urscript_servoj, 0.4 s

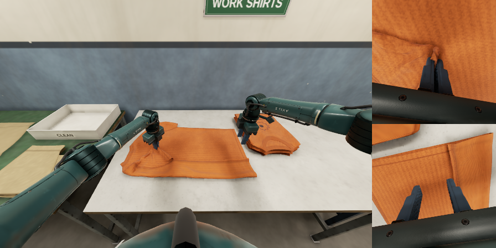R joints 90 38 -106 67 -83 76 -62, 571 -286 924, 0 0 -100, -100 -1 0, 43. L joints 62 13 -59 45 -126 86 80, 600 170 830, 0 1 -100, 82 -58 0, 3. Torso joints 432. Base. Head 0 38. Camera 116 0 1373, 79 0 -61, 0 -100 0
servoj([1.5787, 0.6707, -1.8486, 1.1760, -1.4550, 1.3217, -1.0901]) # right
rq_move(155) # right
servoj([1.0783, 0.2302, -1.0354, 0.7867, -2.1935, 1.5001, 1.4041]) # left
rq_move(248) # left
set_torso([0.432])
set_base([0.000, 0.000, 0.0000])
set_head([-0.0018, 0.6618])

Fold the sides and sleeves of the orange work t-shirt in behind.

servoj([1.6090, 0.6781, -1.8452, 1.1897, -1.4451, 1.3498, -1.0866]) # right
servoj([1.0908, 0.2462, -1.0235, 0.8310, -2.1911, 1.5408, 1.4195]) # left
rq_move(255) # left
set_torso([0.417])
